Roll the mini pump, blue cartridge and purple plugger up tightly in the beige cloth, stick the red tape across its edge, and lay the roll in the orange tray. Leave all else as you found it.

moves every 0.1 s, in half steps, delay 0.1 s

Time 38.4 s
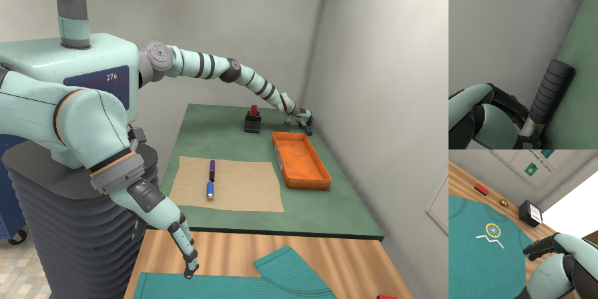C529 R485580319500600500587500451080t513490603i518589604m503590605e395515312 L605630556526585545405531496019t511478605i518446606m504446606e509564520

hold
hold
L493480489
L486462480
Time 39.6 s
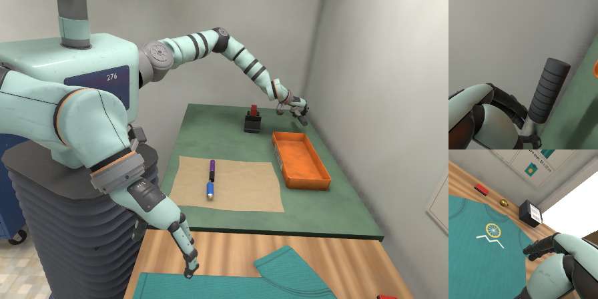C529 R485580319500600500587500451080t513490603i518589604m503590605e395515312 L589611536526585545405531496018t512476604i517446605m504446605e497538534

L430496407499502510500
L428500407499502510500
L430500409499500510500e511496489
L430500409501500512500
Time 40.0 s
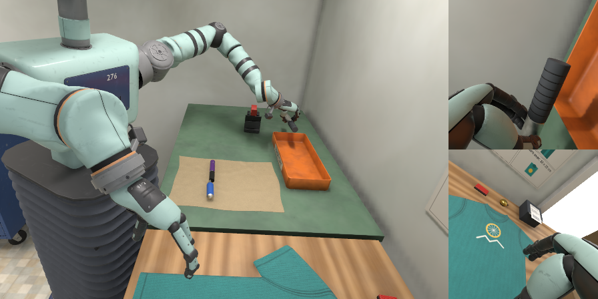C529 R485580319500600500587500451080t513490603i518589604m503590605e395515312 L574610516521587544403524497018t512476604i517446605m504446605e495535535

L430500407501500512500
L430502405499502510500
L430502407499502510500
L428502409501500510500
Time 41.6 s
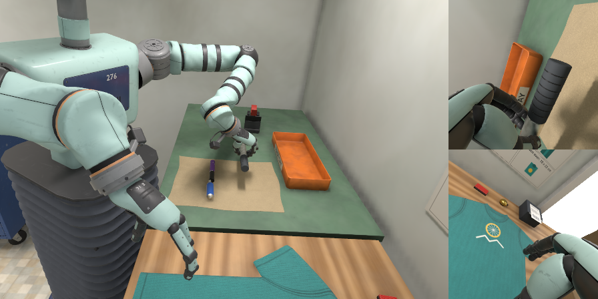C529 R485580319500600500587500451080t513490603i518589604m503590605e395514312 L525614449500590544400500500018t511476604i518446605m504446605e522548497

hold
L498498498
L499498494 B500500502
L501496492500502500500 B500500505
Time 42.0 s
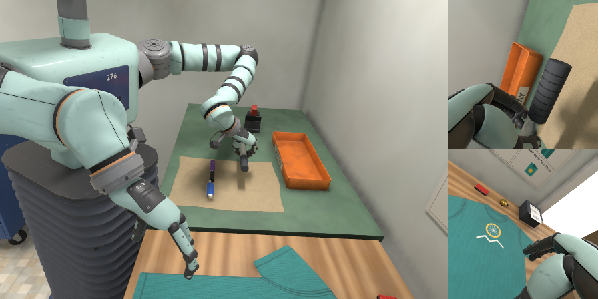C529 R485580319500600500587500451080t513490603i518589604m503590605e395514312 L525614449500590544400500500018t511476604i518446605m504446605e522548497

L501496490 B499500506
L499496488500504500500 B499501507
L500496484 B499501509
L502498482498504500500 B499500511
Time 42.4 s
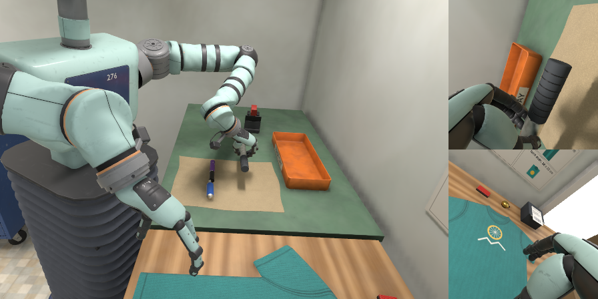C529 R487580321500600500588500452080t513490603i518589604m503590605e397514312 L525614449500590544400500500018t511476604i518446605m504446605e521548497

L503498478498506500500 B499500513
L501496474500506500500 B499501514
L503496472500506498500 B498501515
L503496472500508498500 B498501517
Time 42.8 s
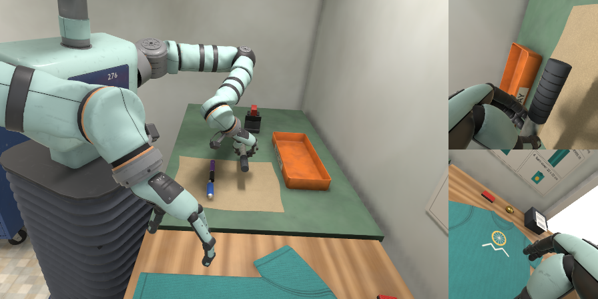C529 R492580325500600500590500456080t513490603i518589604m503590605e403514312 L525614449500590544400500500018t511476604i518446605m504446605e519549498

L501496470500508500500 B498501518
L502496466498508500500 B498501518
L504496464498508500500 B498500519
L504496462500508500500 B498500521
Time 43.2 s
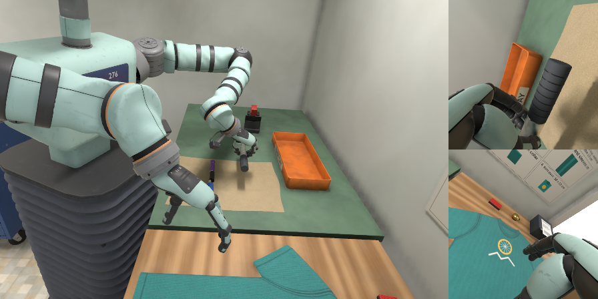C529 R496580330500600500592500461080t513490603i518589604m503590605e408514313 L525614449500590544400500500018t511476604i518446605m504446605e517550499

L505498460500508500500e505518470 B498501522
L505498460500510500500e505520472 B498501522
L504498462498510500500e503516470 B498501523
L503496460498510498500e504514468 B498501523
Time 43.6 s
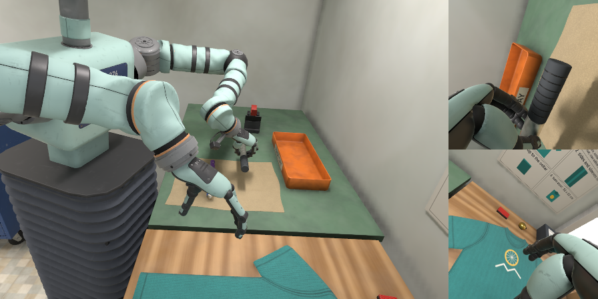C529 R502580337500600500594500467080t513490603i518589604m503590605e415515314 L525614449500590544400500500018t511476604i518446605m504446605e513553501

L503496458500510500500e504516466 B498501523
L505496456500510500500 B498501524
L505496456498510500500 B498501524
L503496458498510500500 B497501524
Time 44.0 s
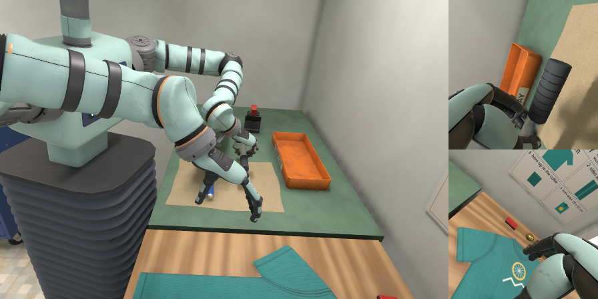C529 R509580346500600500597500475080t513490603i518589604m503590605e425514317 L525614449500590544400500500018t511476604i518446605m504446605e507556503

L503496460500510498500 B497501523
L503496460500508498500 B498501523
L505496460498508500500 B498501523
L505498460498510500500 B498501522
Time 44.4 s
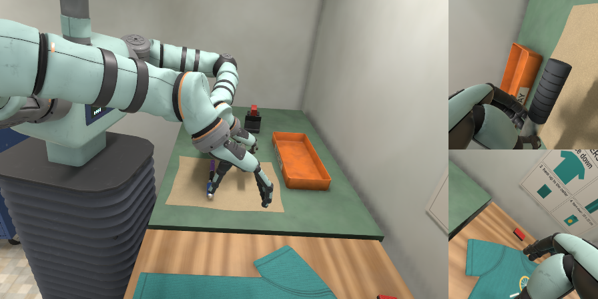C529 R514580354500600500598500481080t513490603i518589604m503590605e431514318 L525614449500590544400500500018t511476604i518446605m504446605e504557503

L502498462498510500500e501520472 B498501521
L504496464500508500500e501520472 B498501521
L504496466500508500500 B498501520
L502496466498508498500 B498501518
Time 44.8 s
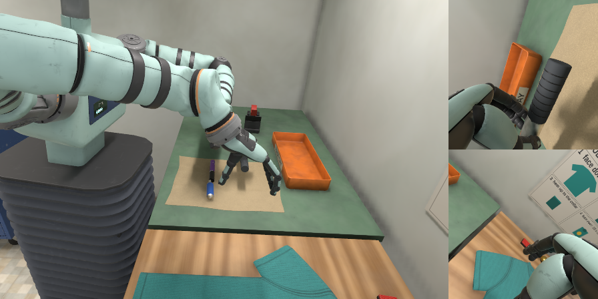C529 R519580362500600500599500488080t513490603i518589604m503590605e438515321 L525614449500590544400500500018t511476604i518446605m504446605e499561504

L501496470498508498500 B498501517
L501496472500506500500 B499501517
L501498474500506500500 B499500515
L503498478500506500500 B498500513
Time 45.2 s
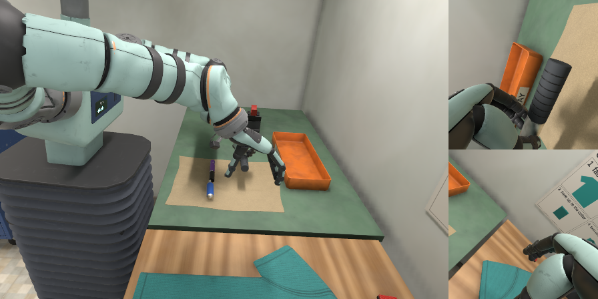C529 R522580369500600500600500493080t513490603i518589604m503590605e444515324 L525614449500590544400500500018t511476604i518446605m504446605e495562504

L500496480500506500500 B499501512
L500494482 B499501511
L502496486498504498500 B499500509
L499496490 B499500507
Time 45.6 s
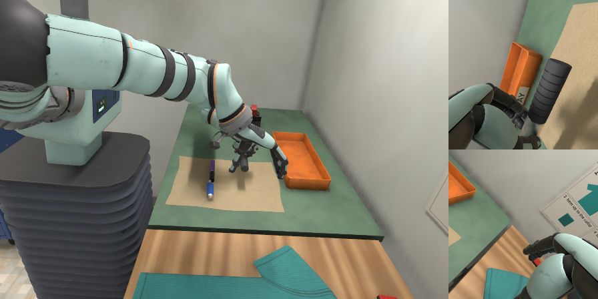C529 R524580374500600500600500497080t513490603i518589604m503590605e448515326 L525614449499590544400500500018t511476604i518446605m504446605e492563504

L499496492500502500500 B500500506
L499496494 B500500504
Lt499490497
L498496500 B500500501
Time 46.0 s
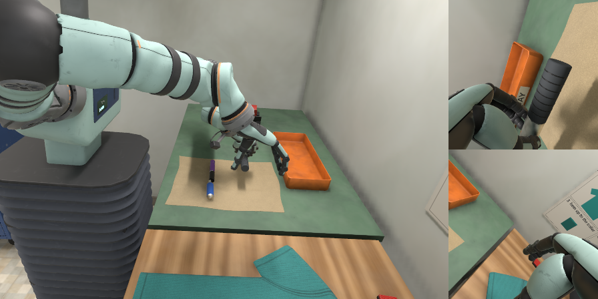C529 R525580377500600500600500499080t513490603i518589604m503590605e450515327 L525614450500590544400500499018t511476604i518446605m504446605e491563504

hold
hold
L487502492
L474510483t502490497
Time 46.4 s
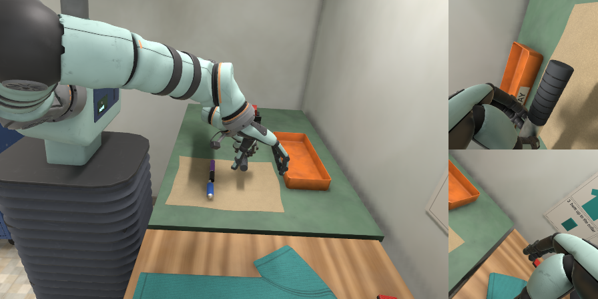C529 R525580377500600500600500499080t513490603i518589604m503590605e450515327 L525614449500590544400500499018t510476604i518446605m504446605e491563504

L459516473500502500500
L448522464500504500500
L446526462
L452530466500502500500
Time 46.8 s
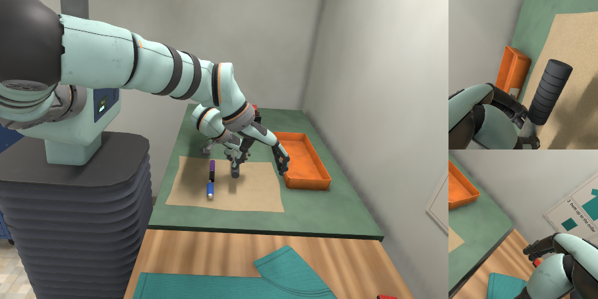C529 R525580377500600500600500499080t513490603i518589604m503590605e450515327 L517618443501590544400500501018t510476604i518446605m504446605e491565498

L466536478
L481538490
L490532497
L494526501t501492498i500505499m500502499
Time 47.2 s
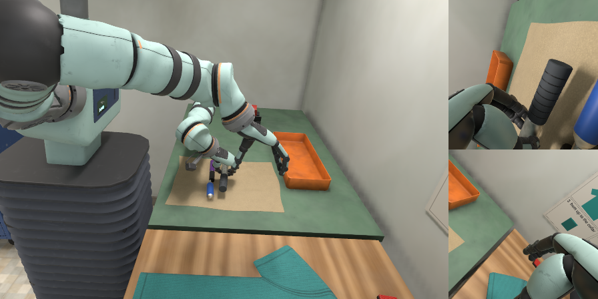C529 R525580377500600500600500499080t513490603i518589604m503590605e450515327 L510627438501590544400500502018t510476604i518446605m504446605e490569492

L498512502t500497500i500502500m500501500
Lt500501500i500499500m500499500
Lt500501500m500499500
Lt500502500i500498500m500498500
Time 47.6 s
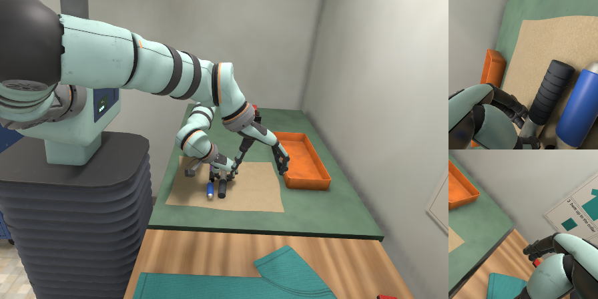C529 R525580377500600500600500499080t513490603i518589604m503590605e450515327 L509630437501590544400500502019t510477604i518445606m504445605e489572491

Lt500502500i500498500m500497500
Lt500503500i500496500m500496500
Lt501502500i500496500m500496500
hold
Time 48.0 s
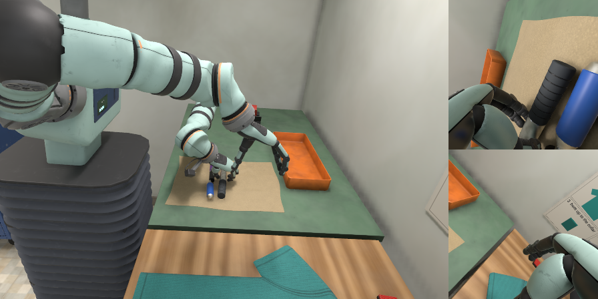C529 R525580377500600500600500499080t513490603i518589604m503590605e450515327 L509630437501590544400500502025t510480604i518443605m504442605e489572491

hold
hold
hold
hold
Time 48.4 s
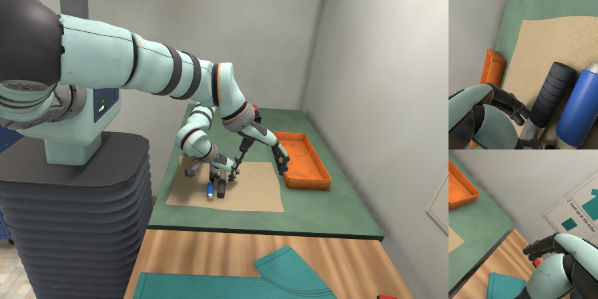C529 R525580377500600500600500499080t513490603i518589604m503590605e450515327 L509630437501590544400500502029t511481604i518440606m504439605e489572491

hold
L497498506
hold
hold
Lt501501500
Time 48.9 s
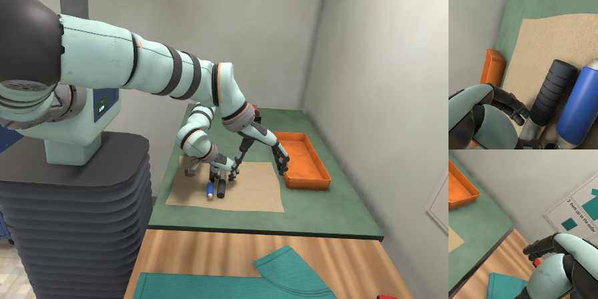C529 R525580377500600500600500499080t513490603i518589604m503590605e450515327 L509631438501590544400500502029t511481604i518440606m504439605e489572492

hold
hold
L498494502t501501501
R496484504e497450530 L498484502e500474498
R496468504e489398559 L498468502e501438492
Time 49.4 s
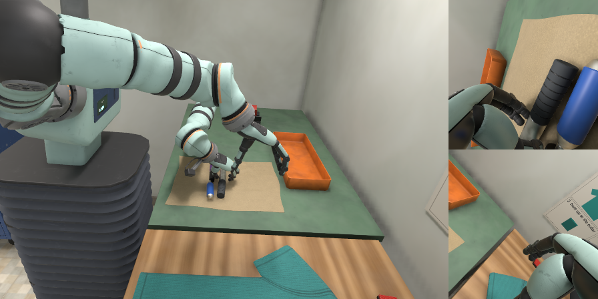C529 R525581377500600500600500499080t513490603i518589604m503590605e450515327 L509630438501590544400500502030t512482604i518440606m504439605e489572492

R496454502e490402555 L496458504e497418488
R496458502e497442528 L494462503e494424485
R498478502e505478509 L496478502e496444485
L500494500e499470490
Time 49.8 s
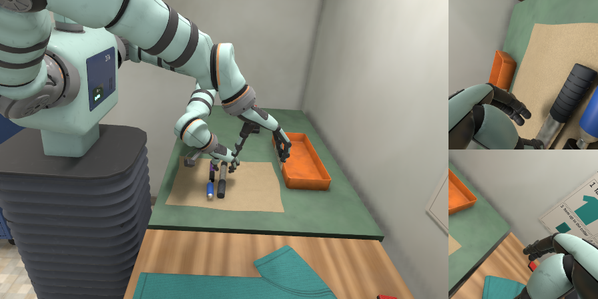C529 R524572377500600500600500499080t513490603i518589604m503590605e447496336 L509622438501590544400501502030t512482605i518440606m504439605e489556489

R504502500 Le500490496
hold
hold
R494494503
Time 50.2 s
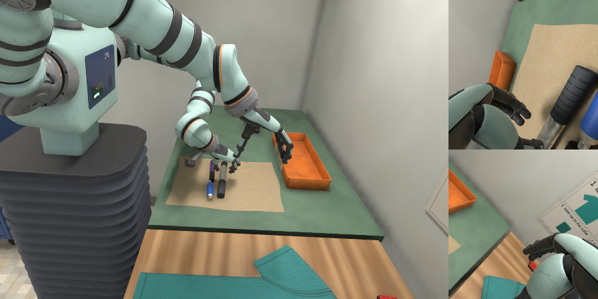C529 R525573377500600500600500499080t513490603i518589604m503590605e448496337 L510623438501590544400500502030t512482605i518440606m504439605e488552488

R494494501
R495492493498502498500
R494490479496506498500
R492484463495510495500
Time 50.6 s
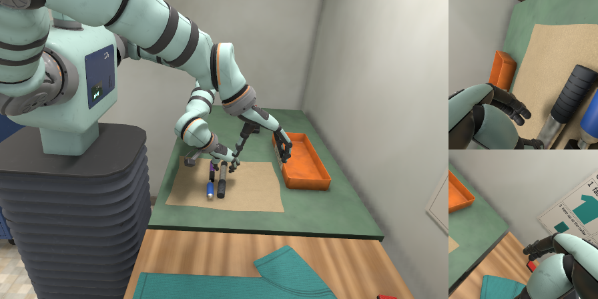C529 R525572375501600499600499498080t513490603i518589604m503590605e447496336 L509622438501590544400500502030t512482605i518440606m504439605e488552488

R490476448493514493500e471488489
R482474433491518491500e463482490
R475470421493524489500e454484483
R470470414493526489500e446488476
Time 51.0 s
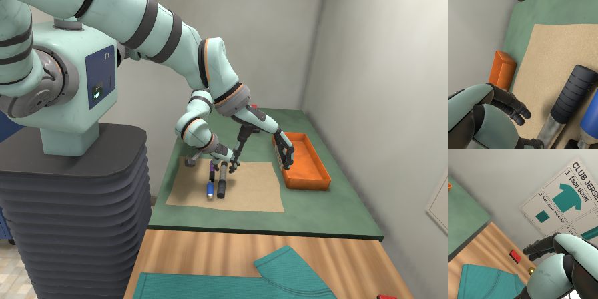C529 R522568362506600494599493486080t513490603i518589604m503590605e440494333 L509622438501590544400500502030t512482605i518440606m504439605e489552488

R462476409495528489500e443498471
R456484408499530490500e439506467
R452498412501532490500e440520459
R449518420505530493500e445536453
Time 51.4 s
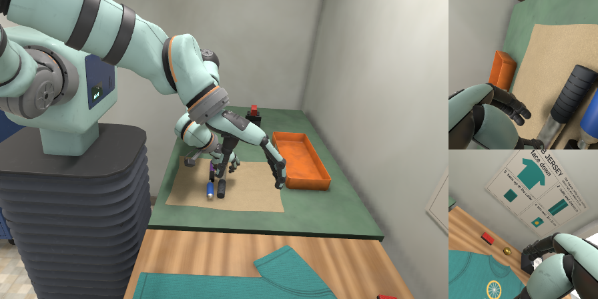C529 R513564339514599492591484463080t513490603i518589604m503590605e423496322 L509622438501590544400500502030t512482605i518440606m504439605e489552488

R449540438508524497500e455554451
R456562465512518501500e472570448
R464578500514510504500e492584451
R474586535513500508500e511594455
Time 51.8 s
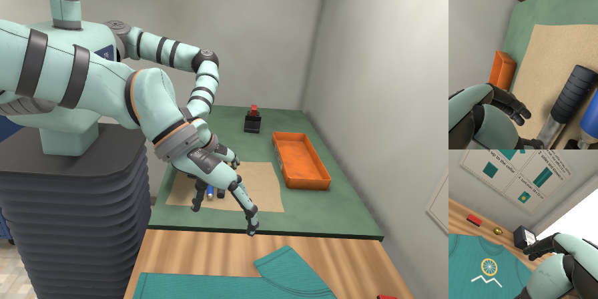C529 R505575330514599498585487450080t513490603i518589604m503590605e416505313 L509622438501590544400500502030t512482605i518440606m504439605e489552488

R484584567513490510500e532596465
R491574592511484507500e551586478
R495560610507476507500e567568492
R491548614503472506500e574556505
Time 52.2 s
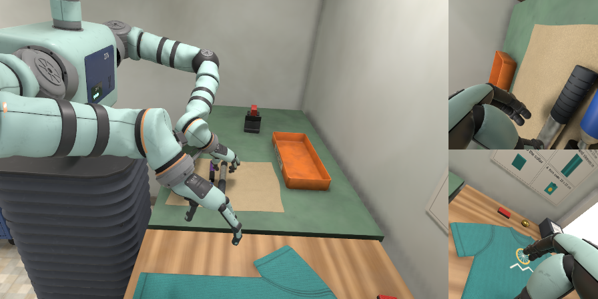C529 R502594347509599508590496457080t513490603i518589604m503590605e422525306 L509622438501590544400500502030t512482605i518440606m504439605e489552488

R487538609500470504500e575542513 Le500502498
R486526601496468504500e576524519
R484518589494470503500e572510524
R481514574492472501500e561508525
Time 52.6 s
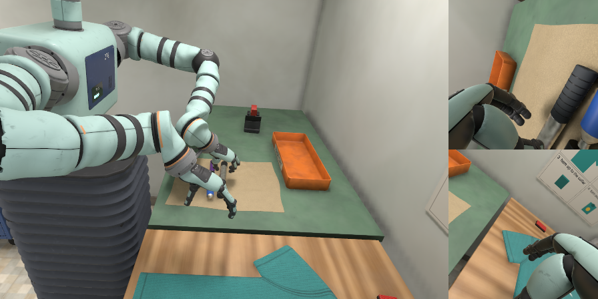C529 R500602370503600507598499479080t513490603i518589604m503590605e439534309 L509623438501590544400500502030t512482605i518440606m504439605e489552488

R481508558490476499500e552502524
R485504543492480499500e541498525
R489502529494486499500e528492515
R492500517496492500500e519496512
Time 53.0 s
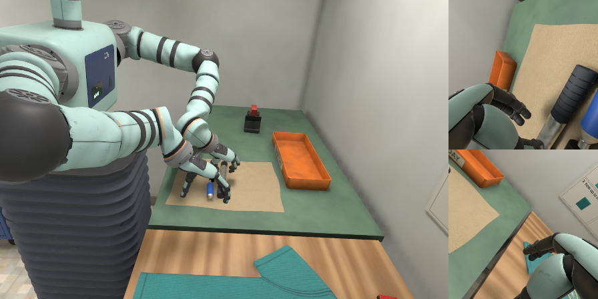C529 R496605382503600501600497497080t513490603i518589604m503590605e452534315 L509622438501590544400500502030t512482605i518440606m504439605e489552488

R495498509
R498496504
hold
hold
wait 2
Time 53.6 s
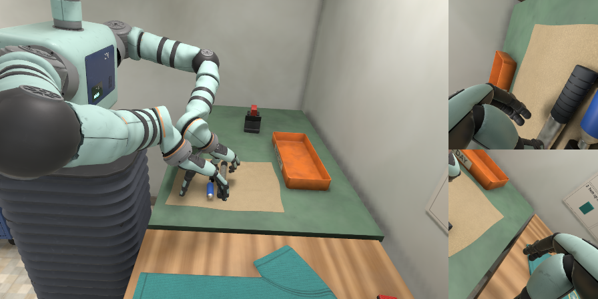C529 R496605383503600500600497499080t513490603i518589604m503590605e453534315 L509622438501590544400500502030t512482605i518440606m504439605e489552488

hold
R496494504
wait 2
R493504521500498500500t500501500i500499500m500499500 L484494512492500499500
R489514543t500506501i500494501m500493500 L467490522482500500500t500505500i500495500m500495500
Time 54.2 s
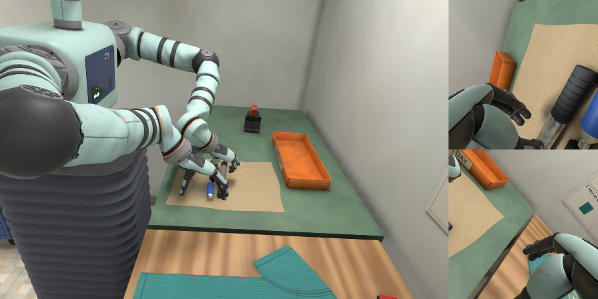C529 R495605383503600500600497499080t513490603i518589604m503590605e455535316 L509622438501590543400500502030t512482605i518440606m504439605e489551490

R484524567t500512501i500489501m500488500 L454486535476500499500
R478534586t500515501i500486501m500488500 L445482542470500499500i500496500
R467540591t500512500i500488500m500488500e579560582 L440482545468500500500
R458542586t500511500i500489500m500488500e565566584 L440484545468500500500
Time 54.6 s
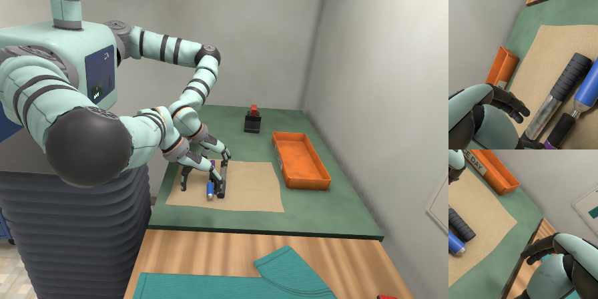C529 R492610396503600500600497499064t513501605i518577606m503579605e466544325 L500620444502596527400502502039t512487605i518435606m504435605e489549501

R449542577t500504500i500499500m500498500e547574584 L443488542468498500500
R444542566t501515498i500492499m500495499 L445496538470498499500
R452534551t500503500i500496500m500496500 L443508538482500500500
R466522534t500510499i500493499m500494499 L443520536494500501500
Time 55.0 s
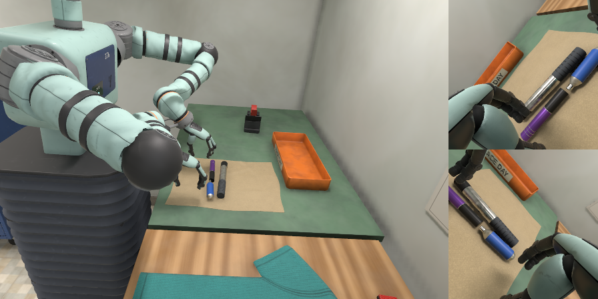C529 R482620413503600500600497499045t513512604i518569606m503570605e478559344 L488618452503600502400503501040t512487605i518435606m504434605e486551518

R482508516t499497500i500501500m500498500 L455524527e483542524
Ri500501500 L470520517e481546522
R498498500 L485510508e486530515
hold
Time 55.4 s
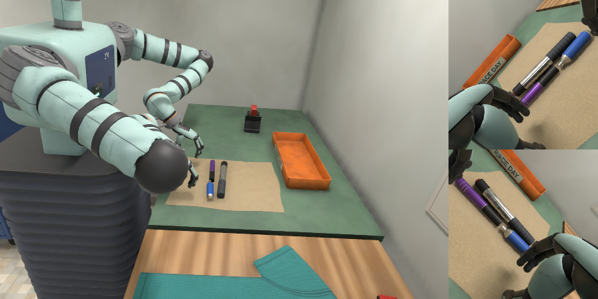C529 R478624418503600500600497499037t513515604i518565605m504566605e479565350 L478623459503600499400503501040t512487605i518435606m504434605e482560525

hold
hold
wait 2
R498498498 L498498498
hold
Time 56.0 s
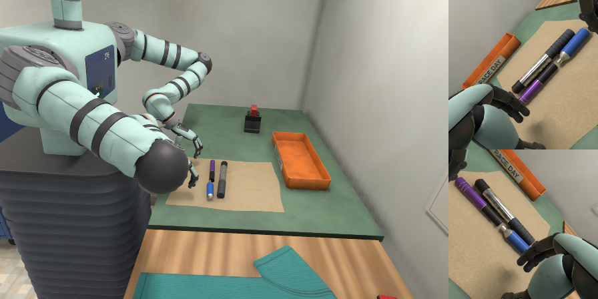C529 R478624418503600500600497499039t512513604i518565605m504566605e479565350 L478624459502600500400502501040t512487605i518435606m504434605e482561525

hold
hold
R496510500 L498510500e491520507
R496522500e489522495 L500522500e480540514
R496526500e481536492 L502526500e476546515
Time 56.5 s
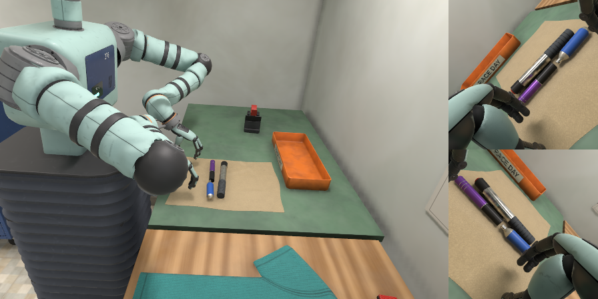C529 R478625418503600500600497499039t512513604i518565605m504566605e478566350 L478625459502600500400502501040t512487605i518435606m504434605e481563525

R496526500e483530494 L502526500e476542513
R498522500500500500500e490518499 L500522500e483528508
R498516500 L498516500
R498508500 L498510500
